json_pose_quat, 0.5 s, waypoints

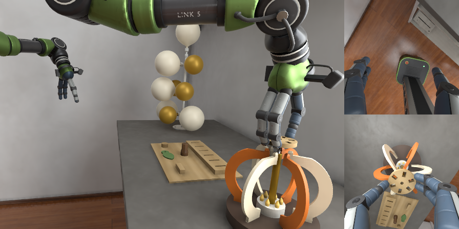R 482 -644 983, 1 0 -100, -100 3 -1, 53, tips 0 -35 145, 12 34 146, -12 35 147. L 346 281 946, 11 -1 -99, 14 -99 2, 126, tips 0 75 145, 12 -74 147, -12 -74 147. Camera 44 -842 1098, 62 76 -19, 78 -63 5
{"right": {"position": [0.482, -0.644, 0.983], "rotation": [0.005, -0.697, 0.717, -0.003], "gripper": 0.053, "thumb": [0.000, -0.035, 0.145], "index": [0.012, 0.034, 0.146], "middle": [-0.012, 0.035, 0.147]}, "left": {"position": [0.346, 0.281, 0.946], "rotation": [0.008, 0.996, 0.071, 0.052], "gripper": 0.126, "thumb": [0.000, 0.075, 0.145], "index": [0.012, -0.074, 0.147], "middle": [-0.012, -0.074, 0.147]}}

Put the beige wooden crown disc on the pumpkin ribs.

{"right": {"position": [0.481, -0.644, 0.980], "rotation": [0.008, -0.697, 0.717, 0.002], "gripper": 0.038, "thumb": [0.000, -0.030, 0.145], "index": [0.012, 0.030, 0.146], "middle": [-0.012, 0.030, 0.146]}, "left": {"position": [0.345, 0.281, 0.946], "rotation": [0.008, 0.996, 0.070, 0.052]}}
